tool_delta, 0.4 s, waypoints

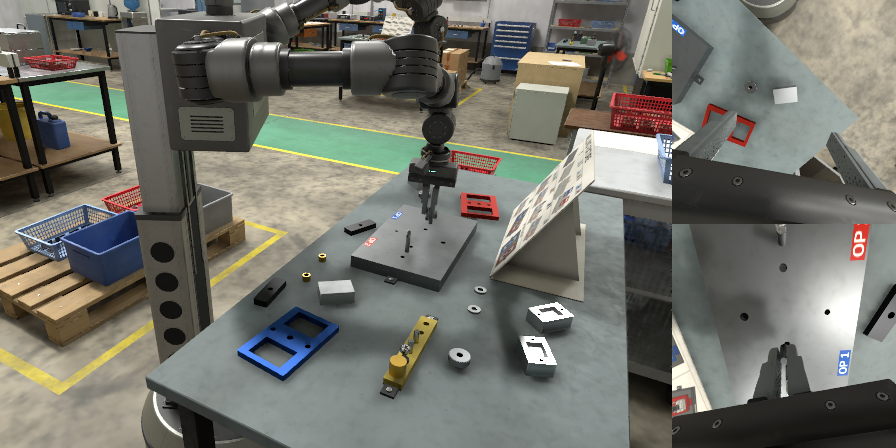R 243 481 1088, -1 100 0, -95 0 31, 9. L 271 298 1473, 0 100 0, 0 0 100, 110. Base. Camera 1422, 1 44 90, 100 -3 0

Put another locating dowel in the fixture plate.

R486502523500499500491 L500499500 B500500500
